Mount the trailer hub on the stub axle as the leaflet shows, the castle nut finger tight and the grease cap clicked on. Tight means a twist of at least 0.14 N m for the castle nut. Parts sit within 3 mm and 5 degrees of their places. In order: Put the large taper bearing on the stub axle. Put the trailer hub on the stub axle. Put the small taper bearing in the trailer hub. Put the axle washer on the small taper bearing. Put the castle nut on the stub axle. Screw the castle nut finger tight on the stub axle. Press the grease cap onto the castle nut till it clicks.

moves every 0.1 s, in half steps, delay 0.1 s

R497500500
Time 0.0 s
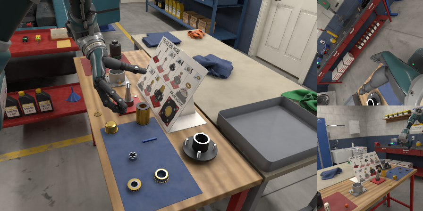C535 R487574375591536479465540416096t515488623i521606624m504606625r487607622l472604602e465494351

hold
Ri501500500r500489501l500498501
R497498502i502500500m501500500r500458494l502476507
Rm502500500r502437467l506446496
Rm502500500r503451448l507440468
Ri501500500l505464455
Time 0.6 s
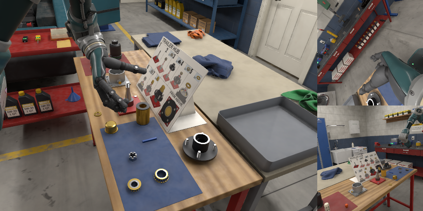C535 R487574375591536479464540416096t515488623i523605624m505606625r489548601l476560605e465494352

Rl501491466
Rl500501485
Rr500501495
Rl500500497 B500502500
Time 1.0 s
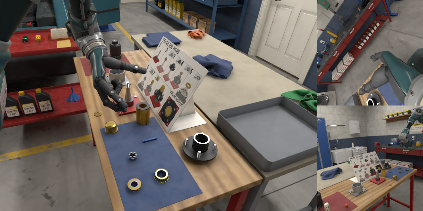C535 R487574375591536479464540416096t515488623i524605624m506606625r490539570l479539562e465494352

B499508501
B498516501
B498525502
B497533503
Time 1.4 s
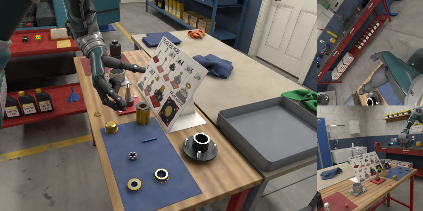C535 R485574378591536479465540416096t515488623i524605624m506606625r490540566l478539559e462494358

B496540504
B495546504
B495551504
B495555504
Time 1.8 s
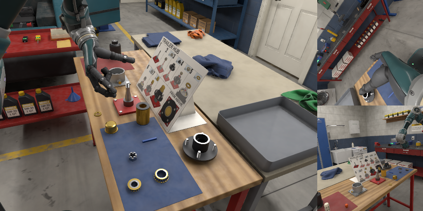C535 R476574396591536480466540415096t515488623i524605624m506606625r490540566l478539559e452494375

B495559505
B494562505
B494563505
B494564505
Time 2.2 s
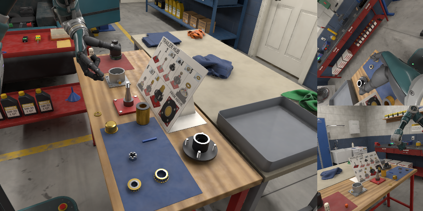C535 R462574420591536482467540415096t515488623i524605624m506606625r490540566l478539559e438494399

B494564506
B494562506
B494560505
B494556505
